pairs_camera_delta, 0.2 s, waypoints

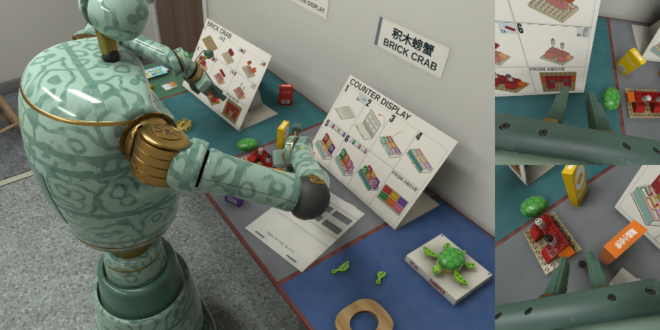R 122 -5 1359, -8 16 98, 99 -8 10, 28. L -95 -250 1504, 62 39 68, 38 61 -69, 29. Base. Camera 956, 0 -75 -66

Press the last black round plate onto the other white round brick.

R: position x=+0 y=+2 z=+3 rotation rx=-0.2 ry=-0.4 rz=-0.3 | L: position x=+1 y=+0 z=+0 rotation rx=+0.0 ry=-0.1 rz=+0.0 | base forward=+0 left=+0 turn_left=+0.0
